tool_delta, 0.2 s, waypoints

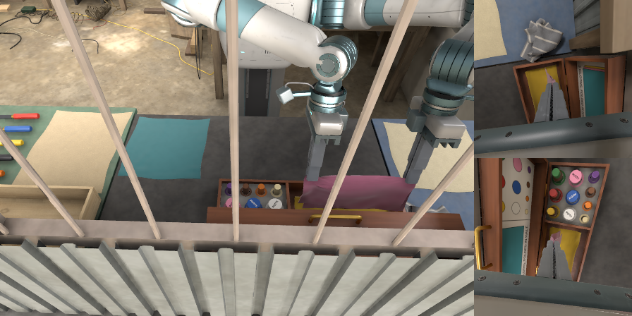R 165 586 438, -2 96 -27, 4 27 96, 2. L 384 587 431, -1 97 -26, -4 -26 -97, 2. Base. Camera 784, -1 77 64, 100 1 0

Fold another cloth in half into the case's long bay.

R495469520506500500498 L506531520493500500498 B501500500
